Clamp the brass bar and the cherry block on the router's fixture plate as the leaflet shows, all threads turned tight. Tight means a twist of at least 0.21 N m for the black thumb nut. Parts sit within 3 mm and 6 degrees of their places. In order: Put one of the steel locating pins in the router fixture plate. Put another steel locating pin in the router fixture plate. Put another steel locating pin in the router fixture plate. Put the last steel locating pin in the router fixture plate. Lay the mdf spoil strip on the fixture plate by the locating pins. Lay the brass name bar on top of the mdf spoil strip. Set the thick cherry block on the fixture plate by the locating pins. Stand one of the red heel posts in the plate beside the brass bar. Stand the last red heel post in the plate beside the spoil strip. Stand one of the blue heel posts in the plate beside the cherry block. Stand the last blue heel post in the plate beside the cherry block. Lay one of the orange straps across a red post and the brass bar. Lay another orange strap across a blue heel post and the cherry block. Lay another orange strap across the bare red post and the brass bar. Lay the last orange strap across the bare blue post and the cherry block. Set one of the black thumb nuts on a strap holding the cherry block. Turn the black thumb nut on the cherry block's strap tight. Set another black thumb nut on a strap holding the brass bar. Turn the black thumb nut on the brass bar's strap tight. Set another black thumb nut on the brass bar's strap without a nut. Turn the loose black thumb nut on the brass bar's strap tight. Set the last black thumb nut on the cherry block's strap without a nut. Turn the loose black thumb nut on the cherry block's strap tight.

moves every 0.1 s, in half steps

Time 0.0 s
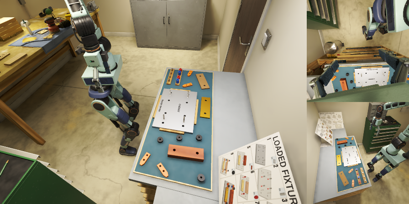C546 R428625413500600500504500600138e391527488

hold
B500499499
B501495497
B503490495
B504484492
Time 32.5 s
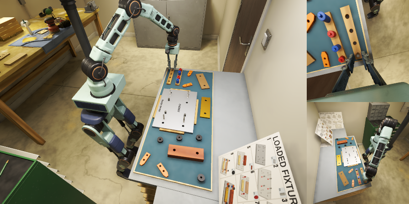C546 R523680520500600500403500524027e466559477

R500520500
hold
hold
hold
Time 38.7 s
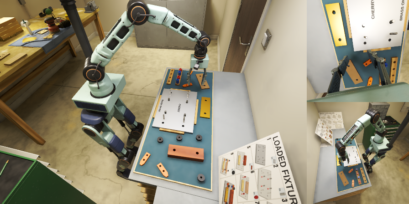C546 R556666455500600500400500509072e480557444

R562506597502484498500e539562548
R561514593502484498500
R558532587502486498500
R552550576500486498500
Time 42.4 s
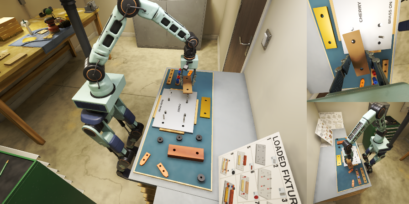C546 R539667452501600501401501511055e470547444

R413500422498510502500
R413498424498510502500
R416500426498510502500
R415502422498512502500
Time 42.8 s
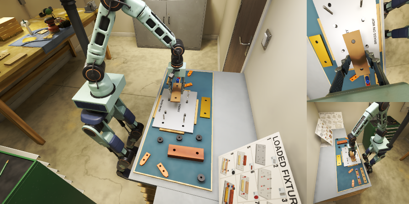C546 R520667435501600500402501519055e457538436

R420512429500510502500
R426524436500510502500
R454540457
R480548481
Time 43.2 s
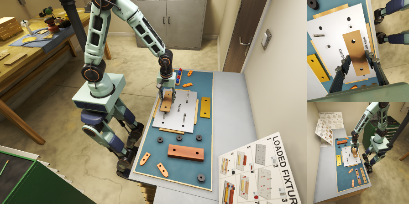C546 R507674423501600501403501525055e452535431

R495534497
hold
hold
hold
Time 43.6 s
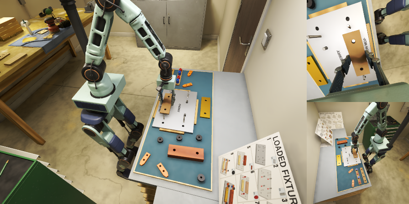C546 R506677423501600500403501525055e455536431

hold
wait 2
R502502500
R502506500
R500510500
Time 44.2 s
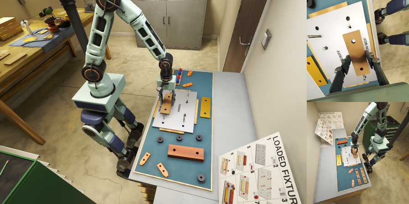C546 R507677423500600500403500525055e456537431

R500510500
R500510500
R500512500
R500512500
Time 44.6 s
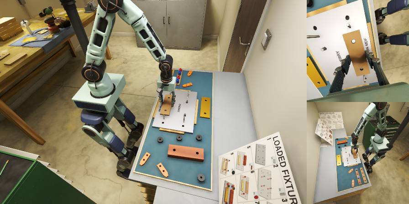C546 R507680423501600500403500525055e458538430

R500510500
R500510500
R500512500
R500510500
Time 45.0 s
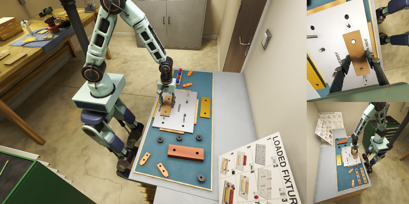C546 R507682423500600500403500525055e460539430

hold
R500500500500500500500
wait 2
R500500500500500500513
hold
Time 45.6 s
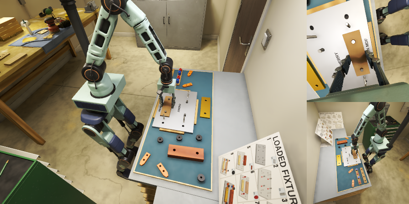C546 R507683423500600500403500525056e460539430

hold
hold
hold
hold
R500490500e492496510
